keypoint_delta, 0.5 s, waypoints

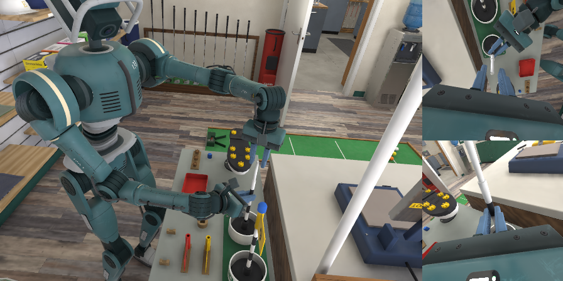R 165 649 634, 78 33 53, 55 1 -83, 11. L 169 502 635, 0 100 1, -88 -1 48, 26. Base. Camera 836, 3 56 82, 100 -6 0

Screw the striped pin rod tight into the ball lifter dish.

R500509499506500492494500509 L500531500
